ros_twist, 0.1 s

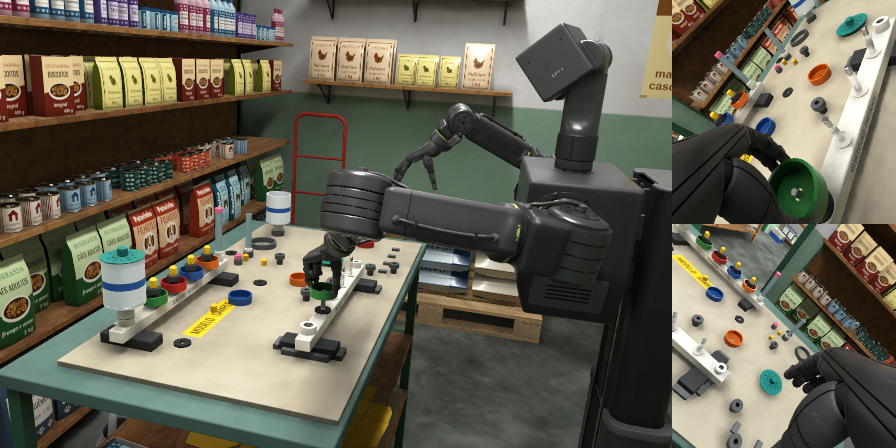R 364 -450 284, 0 0 -100, 100 0 0, 81, tips 13 -10 103, 18 89 104, 3 90 105, -11 90 102, -24 88 86. L 500 -67 121, 0 0 -100, -84 55 0, 52, tips 14 -7 105, 20 -71 105, 5 -71 105, -8 -36 47, -18 -35 43. Base. Camera 207 1061 598, 23 -93 -28, -97 -25 5

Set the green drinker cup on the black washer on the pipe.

right_twist: {linear: {x: 0.000, y: 0.000, z: 0.000}, angular: {x: 0.00, y: 0.00, z: 0.00}}
right_gripper: {position: 0.081}
right_thumb: {thumb_x: 0.000, thumb_y: 0.000, thumb_z: 0.000}
right_index: {index_x: 0.000, index_y: 0.000, index_z: 0.000}
right_middle: {middle_x: 0.000, middle_y: 0.000, middle_z: 0.000}
right_ring: {ring_x: 0.000, ring_y: 0.000, ring_z: 0.000}
right_little: {little_x: 0.000, little_y: 0.000, little_z: 0.000}
left_twist: {linear: {x: -0.007, y: -0.007, z: -0.025}, angular: {x: 0.00, y: 0.00, z: 0.00}}
left_gripper: {position: 0.037}
left_thumb: {thumb_x: 0.000, thumb_y: 0.000, thumb_z: 0.000}
left_index: {index_x: 0.000, index_y: 0.000, index_z: 0.000}
left_middle: {middle_x: 0.000, middle_y: 0.000, middle_z: 0.000}
left_ring: {ring_x: 0.000, ring_y: 0.000, ring_z: 0.000}
left_little: {little_x: 0.000, little_y: 0.000, little_z: 0.000}
cmd_vel: {linear: {x: 0.000, y: 0.000}, angular: {z: 0.00}}
